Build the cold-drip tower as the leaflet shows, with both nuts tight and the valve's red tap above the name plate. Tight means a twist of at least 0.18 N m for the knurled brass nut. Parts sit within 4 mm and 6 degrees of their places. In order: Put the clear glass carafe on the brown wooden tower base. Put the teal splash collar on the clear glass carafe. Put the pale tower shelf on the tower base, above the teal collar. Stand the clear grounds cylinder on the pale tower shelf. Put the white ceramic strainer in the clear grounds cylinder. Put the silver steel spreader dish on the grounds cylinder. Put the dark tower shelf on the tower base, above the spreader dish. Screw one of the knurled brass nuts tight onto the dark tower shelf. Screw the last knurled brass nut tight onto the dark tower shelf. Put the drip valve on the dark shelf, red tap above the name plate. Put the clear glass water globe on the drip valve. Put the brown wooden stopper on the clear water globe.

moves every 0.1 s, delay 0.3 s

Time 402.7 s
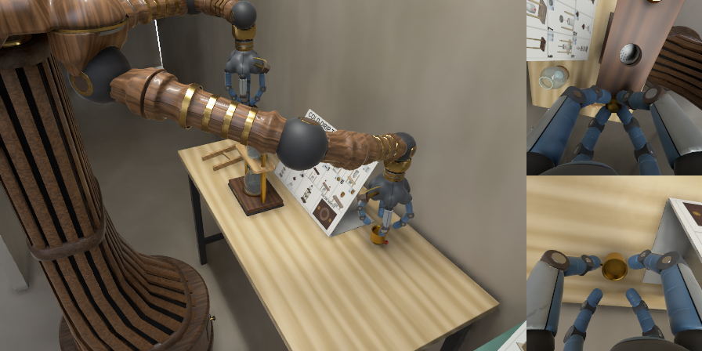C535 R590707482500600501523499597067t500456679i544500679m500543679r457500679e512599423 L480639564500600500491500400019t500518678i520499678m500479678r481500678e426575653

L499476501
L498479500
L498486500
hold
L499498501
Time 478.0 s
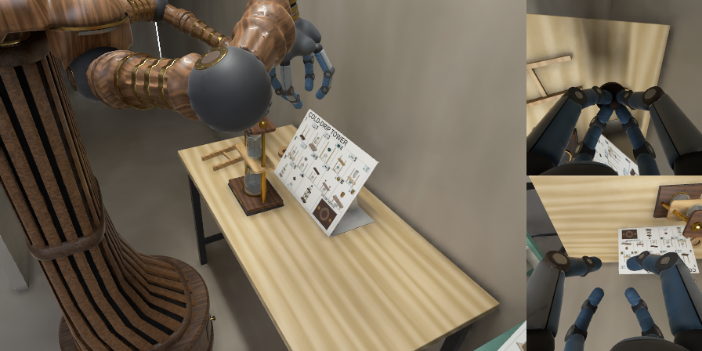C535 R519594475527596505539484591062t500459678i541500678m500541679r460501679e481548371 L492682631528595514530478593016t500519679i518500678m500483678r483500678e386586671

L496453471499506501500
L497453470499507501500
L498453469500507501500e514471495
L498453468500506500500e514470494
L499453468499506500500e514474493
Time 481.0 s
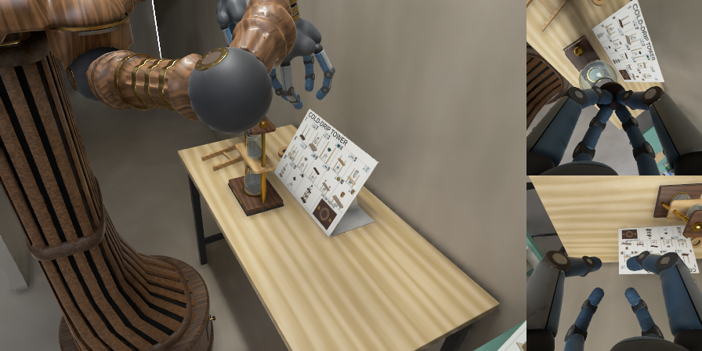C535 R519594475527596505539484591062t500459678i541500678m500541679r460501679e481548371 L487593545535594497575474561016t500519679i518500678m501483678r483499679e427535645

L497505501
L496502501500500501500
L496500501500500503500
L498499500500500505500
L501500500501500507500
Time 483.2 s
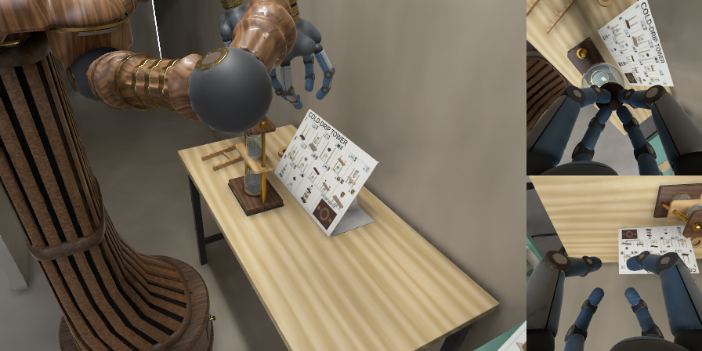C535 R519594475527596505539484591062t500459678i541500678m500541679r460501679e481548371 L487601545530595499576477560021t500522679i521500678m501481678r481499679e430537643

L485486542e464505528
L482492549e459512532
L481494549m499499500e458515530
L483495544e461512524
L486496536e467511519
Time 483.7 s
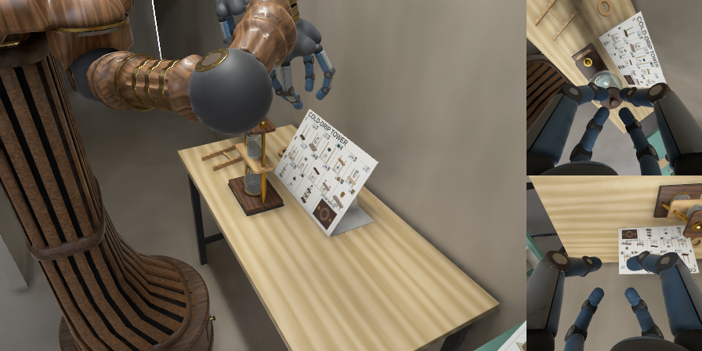C535 R519594474527596506539484591062t500459678i541500678m500541679r460501679e481548371 L484589556530595500576476560031t500526679i526500679m501475679r475499679e419534651

L490497525e478509512
L494499515e487506507
L497499507
hold
hold
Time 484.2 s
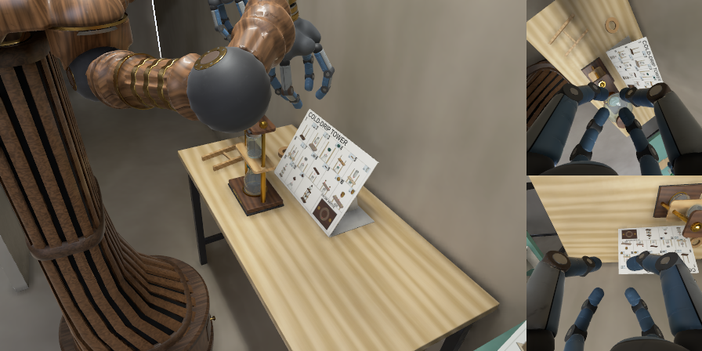C535 R519594475527596505539484591062t500459678i541500678m500541679r460501679e481549371 L476587578530595499576477560032t500526679i526500679m500474679r475499679e398540663

hold
hold
hold
hold
hold
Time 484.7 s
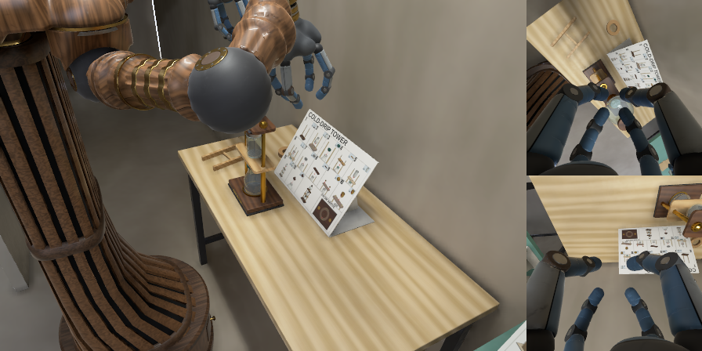C535 R519594475527596505539484591062t500459678i541500678m500541679r460501679e481548371 L476587580530595499576477560032t500526679i526500679m500474679r475499679e397541664

hold
hold
hold
hold
hold
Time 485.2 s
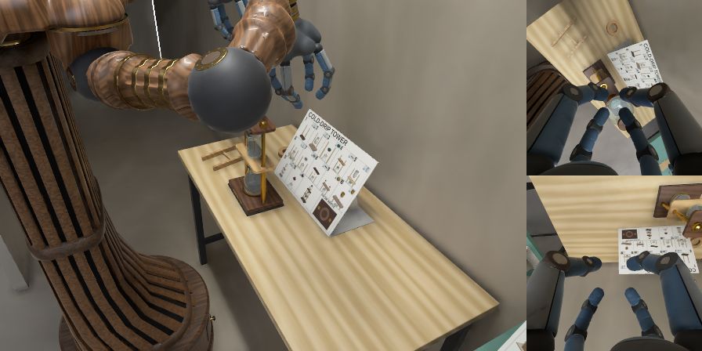C535 R519594475527596505539484591062t500459678i541500678m500541679r460501679e481548371 L476587580530595499576477560032t500526679i526500679m500474679r475499679e397540664

hold
hold
hold
hold
hold
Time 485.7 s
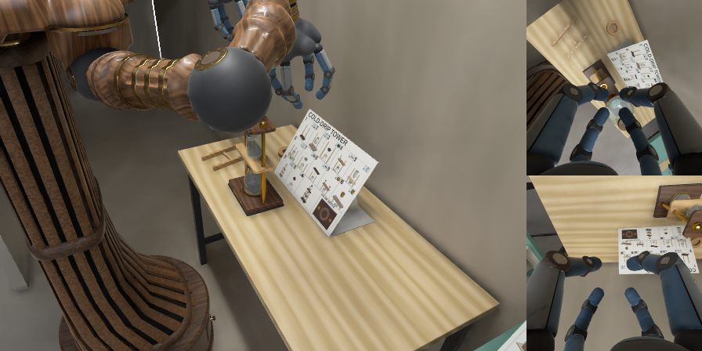C535 R519594475527596505539484591062t500459678i541500678m500541679r460501679e481548371 L476587580530595499576477560032t500526679i526500679m500474679r475499679e397540664

done
